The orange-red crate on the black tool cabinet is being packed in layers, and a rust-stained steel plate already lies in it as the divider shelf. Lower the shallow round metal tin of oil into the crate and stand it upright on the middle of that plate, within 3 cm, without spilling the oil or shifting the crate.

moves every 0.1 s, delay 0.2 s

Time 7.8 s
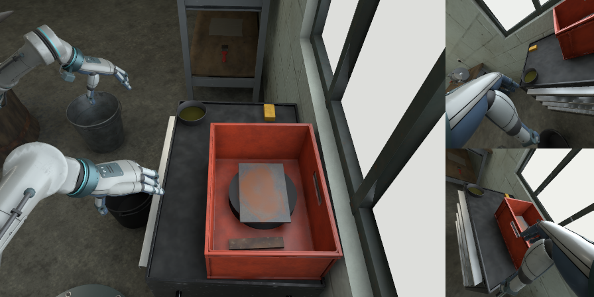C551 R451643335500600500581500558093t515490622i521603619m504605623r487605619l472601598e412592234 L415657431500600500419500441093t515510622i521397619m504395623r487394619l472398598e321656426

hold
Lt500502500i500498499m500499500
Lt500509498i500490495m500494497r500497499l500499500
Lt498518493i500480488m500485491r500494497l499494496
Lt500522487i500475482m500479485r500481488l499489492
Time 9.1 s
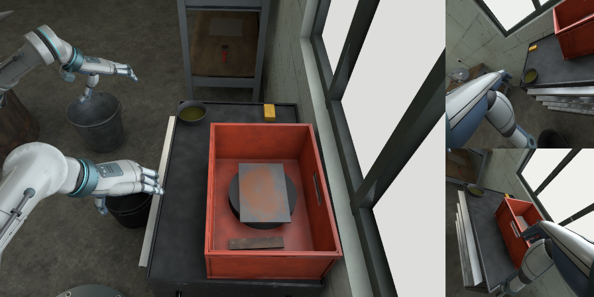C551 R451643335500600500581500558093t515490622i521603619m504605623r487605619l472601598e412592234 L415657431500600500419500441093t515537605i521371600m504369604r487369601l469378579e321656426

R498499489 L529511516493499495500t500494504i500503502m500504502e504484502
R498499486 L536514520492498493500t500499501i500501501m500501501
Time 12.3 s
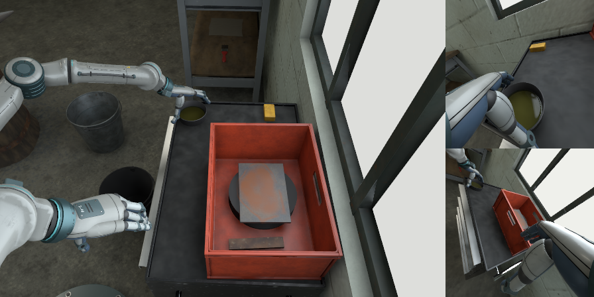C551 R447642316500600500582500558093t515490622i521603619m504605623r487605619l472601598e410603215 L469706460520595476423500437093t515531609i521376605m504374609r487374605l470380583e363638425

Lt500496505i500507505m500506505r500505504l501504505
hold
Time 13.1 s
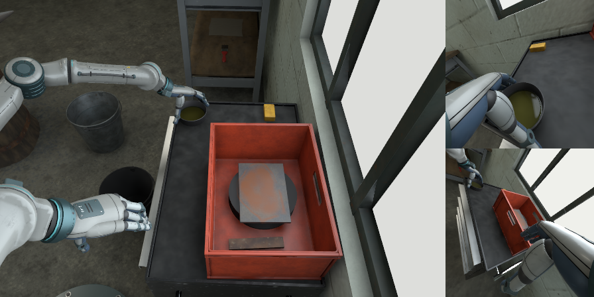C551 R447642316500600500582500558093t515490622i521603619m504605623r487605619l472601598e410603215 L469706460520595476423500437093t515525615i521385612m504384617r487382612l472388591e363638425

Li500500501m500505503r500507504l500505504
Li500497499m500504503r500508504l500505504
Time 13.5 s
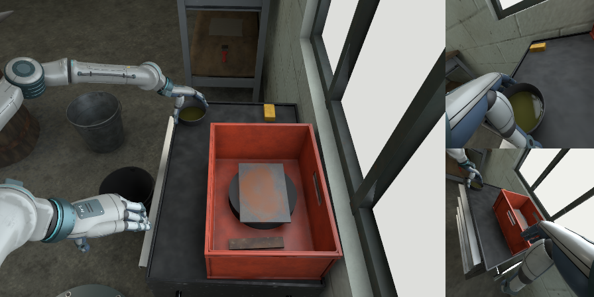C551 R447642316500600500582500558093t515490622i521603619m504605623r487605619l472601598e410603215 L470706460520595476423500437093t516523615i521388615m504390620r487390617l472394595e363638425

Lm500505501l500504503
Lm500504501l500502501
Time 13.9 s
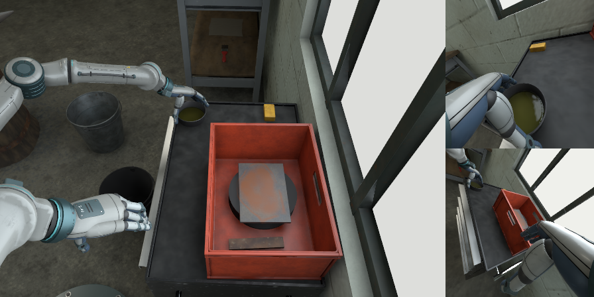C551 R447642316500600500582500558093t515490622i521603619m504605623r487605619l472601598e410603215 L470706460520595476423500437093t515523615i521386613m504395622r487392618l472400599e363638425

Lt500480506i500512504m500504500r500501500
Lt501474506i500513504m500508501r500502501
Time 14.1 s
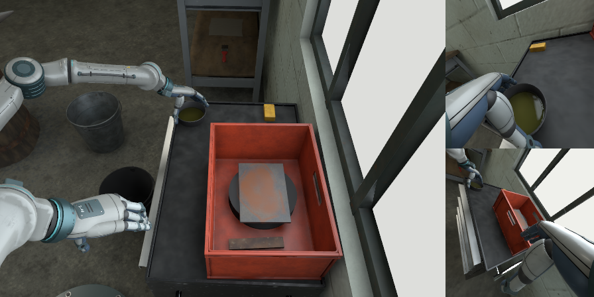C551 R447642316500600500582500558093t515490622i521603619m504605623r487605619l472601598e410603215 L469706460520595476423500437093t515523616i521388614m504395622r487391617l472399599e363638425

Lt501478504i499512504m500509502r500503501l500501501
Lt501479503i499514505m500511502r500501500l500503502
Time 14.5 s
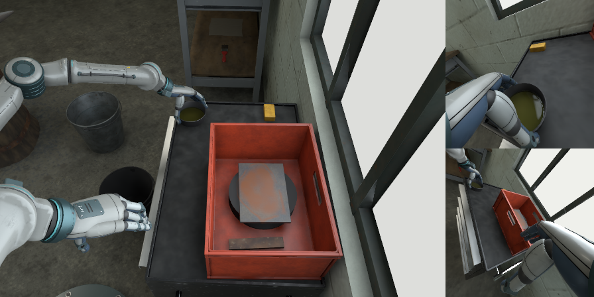C551 R447642316500600500582500558093t515490622i521603619m504605623r487605619l472601598e410603215 L469706460520595476423500437093t516510620i521393616m504396622r487393618l472400599e363638425

Li499518505m501514501r500508502
R500500500
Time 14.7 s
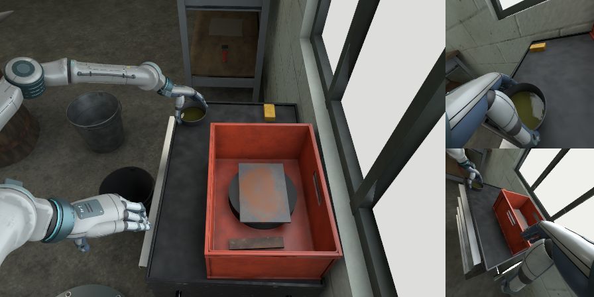C551 R447642316500600500582500558093t515490622i521603619m504605623r487605619l472601598e410603215 L469706460520595476423501437093t517509621i521392616m503395622r487394618l472402600e362638426

hold
L500500500t496482502i499519505
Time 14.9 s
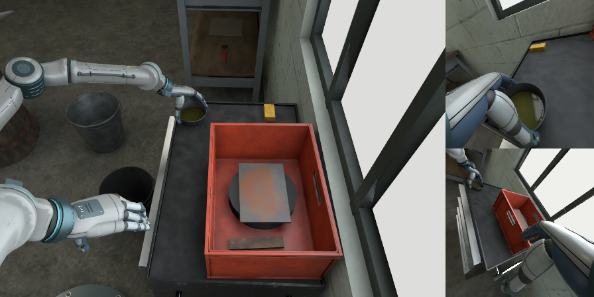C551 R447642316500600500582500558093t515490622i521603619m504605623r487605619l472601598e410603215 L469706460520595476423501437093t517509621i522392617m504396622r487398619l472402601e362638426

L500498500
L500496500
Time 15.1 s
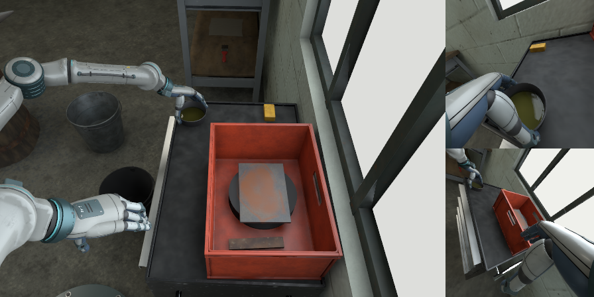C551 R447642316500600500582500558093t515490622i521603619m504605623r487605619l472601598e410603215 L470706460520595476423501437093t517509621i522392617m504396622r487399619l472402601e362638426

L500494500
L500493500
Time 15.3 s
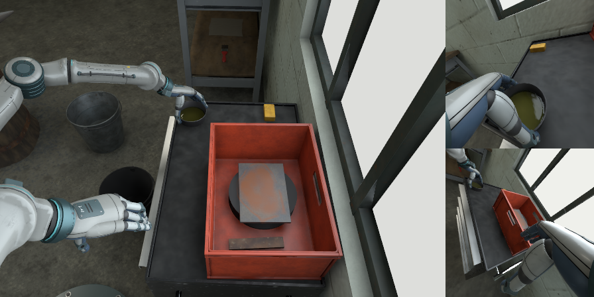C551 R447642316500600500582500558093t515490622i521603619m504605623r487605619l472601598e410603215 L470706460520595476423500437093t516510621i522392617m504396622r487399619l472402601e362638426

L500493499t495482502i499518505m501514502r501503501
L500495499
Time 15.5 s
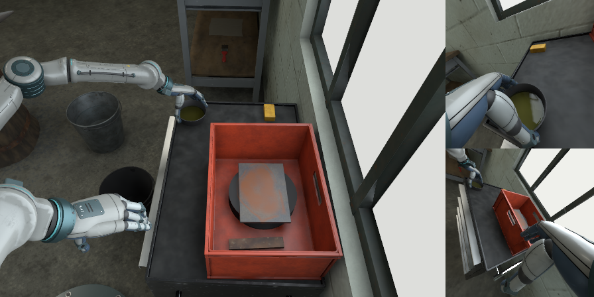C551 R447642316500600500582500558093t515490622i521603619m504605623r487605619l472601598e410603215 L469705460520595476423500437093t516510621i522392617m504396622r487399619l472402601e362638426

L500497500
hold
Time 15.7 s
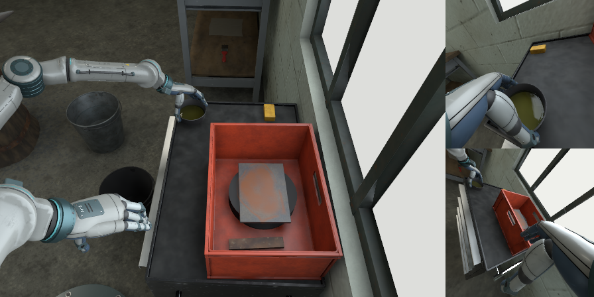C551 R447642316500600500582500558093t515490622i521603619m504605623r487605619l472601598e410603215 L470703460520595476423500437093t515510621i522392617m504396622r487398619l472402601e362637426

hold
hold
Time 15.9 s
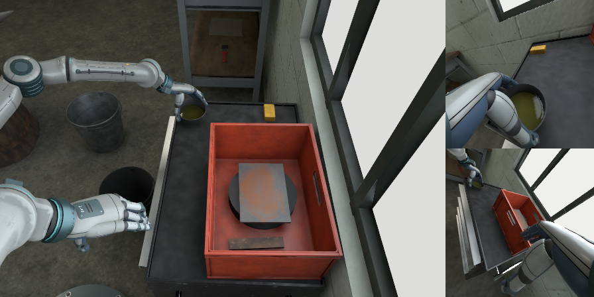C551 R447642316500600500582500558093t515490622i521603619m504605623r487605619l472601598e410603215 L469703460520595476423500437093t514510621i522392617m504396623r487398619l472402601e362637426

L500495500
L500489500
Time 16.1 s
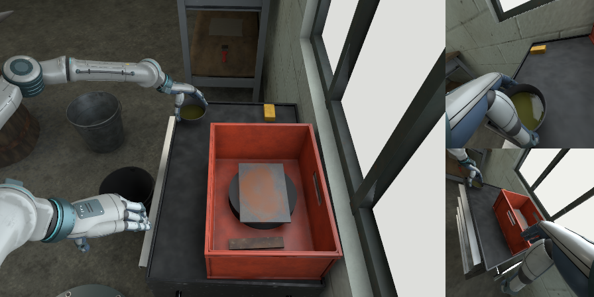C551 R447642316500600500582500558093t515490622i521603619m504605623r487605619l472601598e410603215 L470703460520595476423500437093t514510621i522392617m504396623r487398619l472402601e362637426

L499479499
L499470499
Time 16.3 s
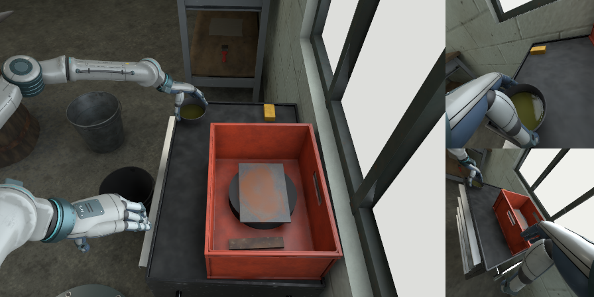C551 R447642316500600500582500558093t515490622i521603619m504605623r487605619l472601598e410603215 L470702460520595476423500437093t514510621i522392617m504396623r487398619l472402601e362637425

L501461498
L502455496t498482501i498518504m502515501r502504501e497487498
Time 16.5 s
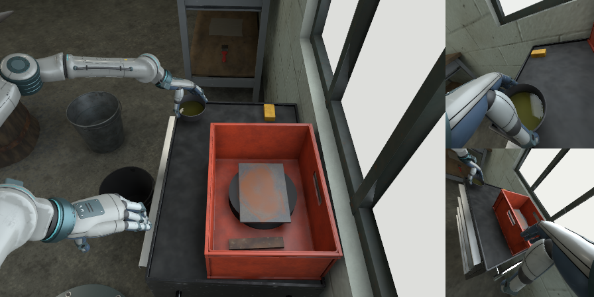C551 R448642316500600500582500558093t515490622i521603619m504605623r487605619l472601598e410603215 L469697460520595476423500437093t514510621i522392617m504396623r487398619l472402601e361635425

L505452491e499487497
L507452487e503484495
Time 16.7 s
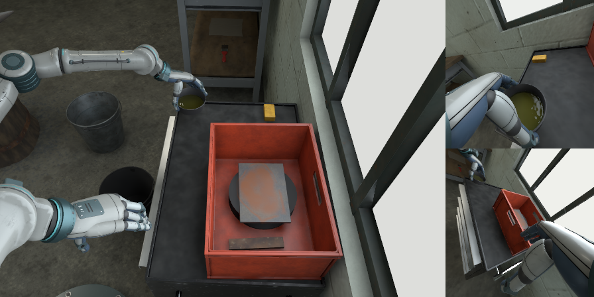C551 R447642316500600500582500558093t515490622i521603619m504605623r487605619l472601598e410603215 L470688459520595476423501436093t514510621i522392617m504396623r487398619l472402601e360633425

L511454481e507483493
L514458476
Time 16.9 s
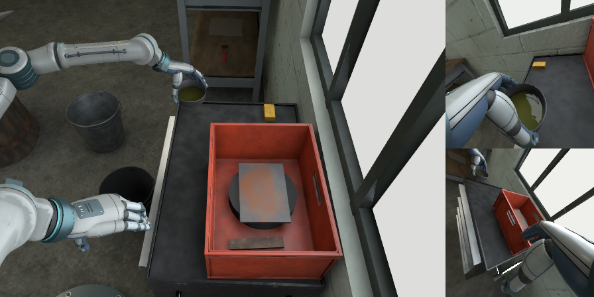C551 R447642316500600500582500558093t515490622i521603619m504605623r487605619l472601598e410603215 L471677457520595476423500436093t515510621i522392617m504396622r487398619l472402601e360630425

L518464470
L520470465
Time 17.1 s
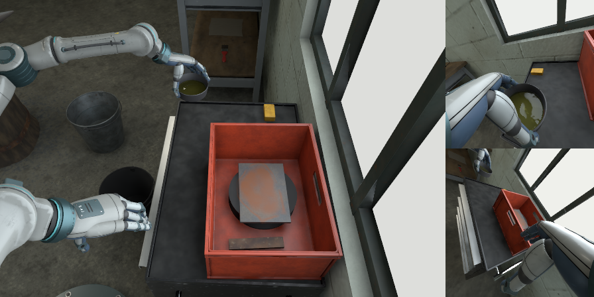C551 R447642316500600500582500558093t515490622i521603619m504605623r487605619l472601598e410603215 L474668453520595476423500436093t515510621i522392617m504396622r488398619l472402601e361626423

L522478462
L524483460e519488486
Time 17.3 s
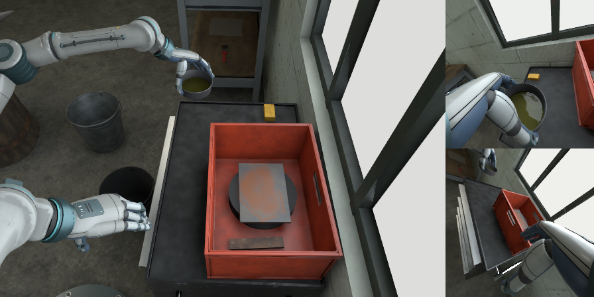C551 R447642316500600500582500558093t515490622i521603619m504605623r487605619l472601598e410603215 L478660446520595476423500436093t515510621i522392617m504396622r488398619l472402601e364622421

L525489457t498484502i497518505m501516502e521489485
L525494457e521490484
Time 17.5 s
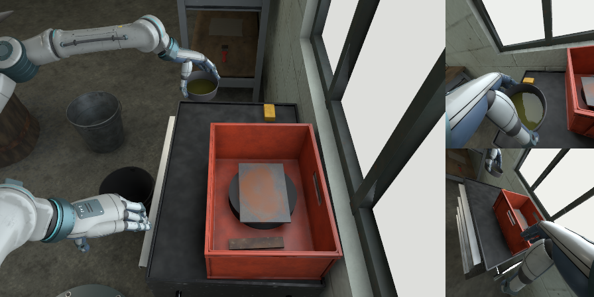C551 R447642316500600500582500558093t515490622i521603619m504605623r487605619l472601598e410603215 L483656437520595476423500436093t515510621i522392617m504396622r488398619l472402601e367618418

L526497457e522491482
L526499456500499500500e524493480
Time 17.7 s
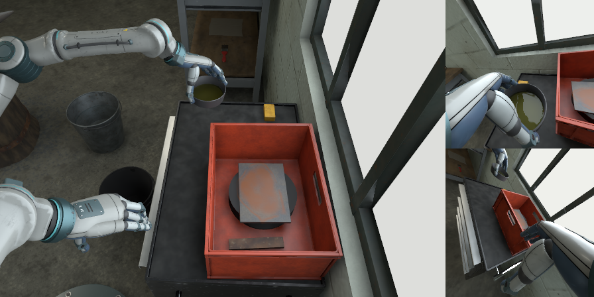C551 R447642316500600500582500558093t515490622i521603619m504605623r487605619l472601598e410603215 L488654428520595476423500436093t515510621i522392617m504396622r488398619l472402601e372616414

L525500457
L525500457
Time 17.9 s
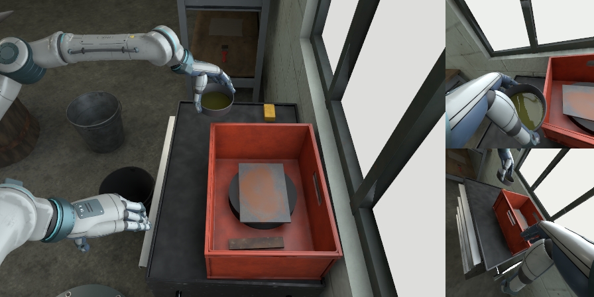C551 R447642316500600500582500558093t515490622i521603619m504605623r487605619l472601598e410603215 L494653418520595476423500436093t515510621i522392617m504396623r488398619l472402601e376614411

L526500457
L526502457
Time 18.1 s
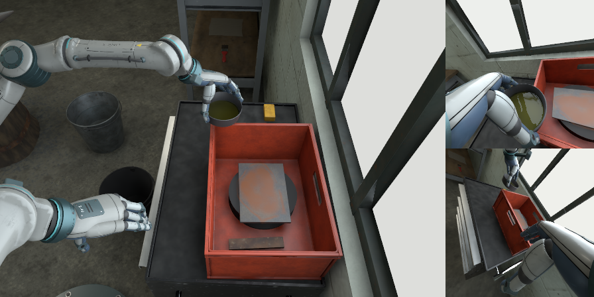C551 R447642316500600500582500558093t515490622i521603619m504605623r487605619l472601598e410603215 L500654409520595476423500436093t515510621i522392617m504396623r488398619l472402601e382613406

L526507458e526507472
L526511460e526511472
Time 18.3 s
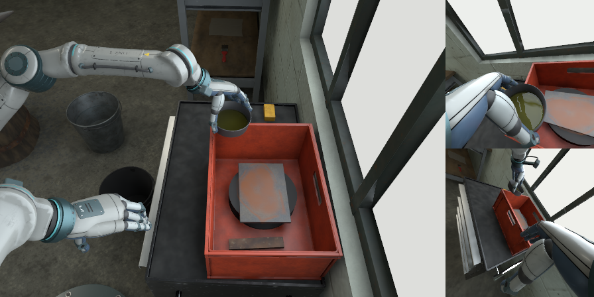C551 R447642316500600500582500558093t515490622i521603619m504605623r487605619l472601598e410603215 L506654400520595477423500436093t515510621i522392617m504396623r488398619l472402601e387612400

L525519463t497484501i497517504e526515472
L524525466e524518472
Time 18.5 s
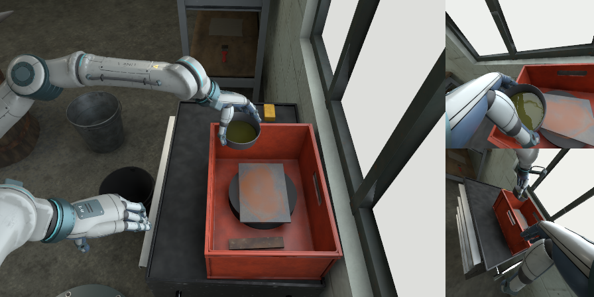C551 R447642316500600500582500558093t515490622i521603619m504605623r487605619l472601598e410603215 L511656390520595476423500436093t515511621i522392617m504396623r488398619l472402601e393613393

L522533472e522523475
L520537478
